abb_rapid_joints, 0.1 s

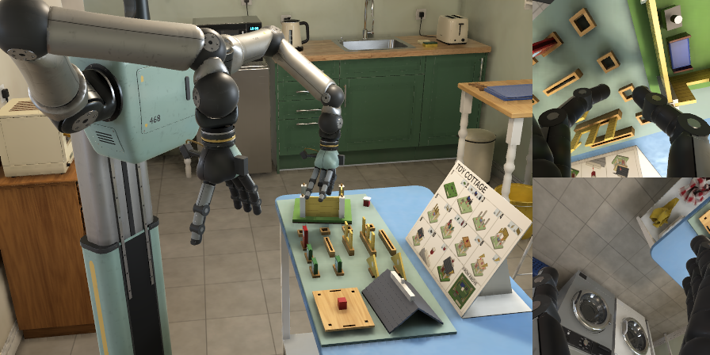R joints 138 40 -130 110 -73 31 62, 497 -252 1242, 0 0 -100, 0 100 0, 126, tips 0 -75 145, 23 74 147, 0 74 147, -23 74 147. L joints 77 102 -110 109 -56 -1 10, 272 537 938, 2 -12 -99, -10 99 -12, 22, tips 0 21 145, 23 -102 130, 0 -19 147, -23 -100 132. Torso joints 886. Base. Camera 1115 -977 1722, -54 75 -39, 82 57 -3
T_ROB_R: MoveAbsJ [138.2,40.0,-129.7,110.4,-72.8,31.0,62.4], vmax, fine, tool0;
T_ROB_R: g_MoveTo 126.1;
T_ROB_R: Set_thumb [0.0,-75.3,145.1];
T_ROB_R: Set_index [23.0,73.6,146.7];
T_ROB_R: Set_middle [0.0,73.6,146.7];
T_ROB_R: Set_ring [-23.0,73.6,146.7];
T_ROB_L: MoveAbsJ [77.0,101.9,-110.0,109.2,-56.2,-1.0,10.5], vmax, fine, tool0;
T_ROB_L: g_MoveTo 21.7;
T_ROB_L: Set_thumb [0.0,20.5,144.8];
T_ROB_L: Set_index [23.0,-101.6,130.2];
T_ROB_L: Set_middle [0.0,-18.9,146.5];
T_ROB_L: Set_ring [-23.0,-99.9,131.7];
Set_torso [885.8];
Set_base [0.0,0.0,0.0];

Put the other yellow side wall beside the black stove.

T_ROB_R: MoveAbsJ [138.3,40.2,-129.7,110.6,-72.9,31.0,62.5], vmax, fine, tool0;
T_ROB_L: MoveAbsJ [75.9,94.2,-107.4,107.3,-59.1,-1.3,-1.2], vmax, fine, tool0;
T_ROB_L: g_MoveTo 22.6;
T_ROB_L: Set_thumb [0.0,20.9,144.8];
T_ROB_L: Set_index [23.0,-102.0,130.2];
T_ROB_L: Set_middle [0.0,-19.7,146.5];
T_ROB_L: Set_ring [-23.0,-102.5,129.0];
Set_base [0.1,-0.1,0.0];
